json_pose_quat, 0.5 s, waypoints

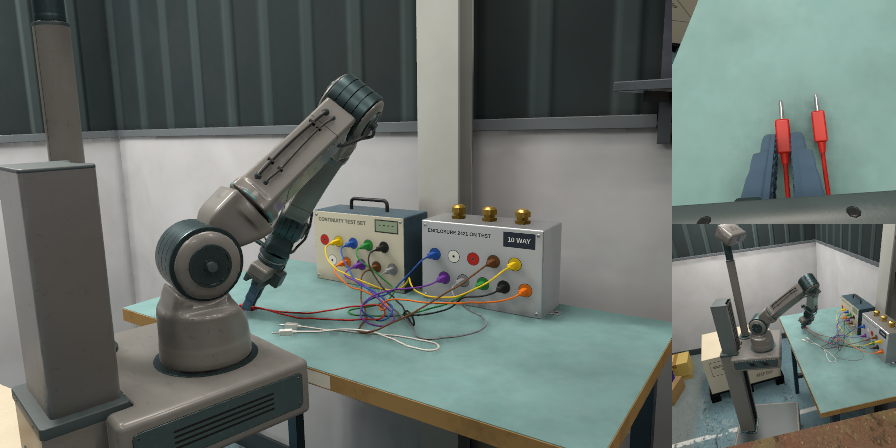R 337 326 30, -26 43 -86, 86 51 -1, 11. Base. Camera -335 -818 450, 63 76 -18, 77 -64 -4
{"arm": {"position": [0.337, 0.326, 0.030], "rotation": [0.228, -0.477, -0.839, -0.126], "gripper": 0.011}, "base": [0.000, 0.000, 0.000]}

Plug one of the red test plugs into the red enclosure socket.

{"arm": {"position": [0.395, 0.263, 0.155], "rotation": [0.203, -0.620, -0.740, -0.168], "gripper": 0.000}}
